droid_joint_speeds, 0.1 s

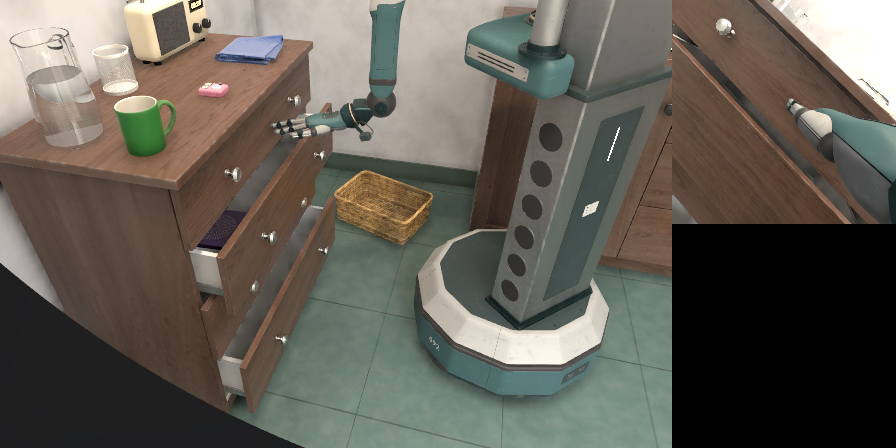R joints -56 75 103 -62 0, 367 488 642, 25 37 -90, 49 75 45, 29, tips 55 104 74, 27 141 101, 3 154 101. Torso joints 599. Camera -738 991 1325, 70 -37 -61, -48 -88 -2

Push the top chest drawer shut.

[-0.05, 0.15, 0.32, -0.41, 0.00, 0.69, 0.000, 0.000, 0.000, 0.000, 0.000, 0.000, 0.000, 0.000, 0.000, -0.001]
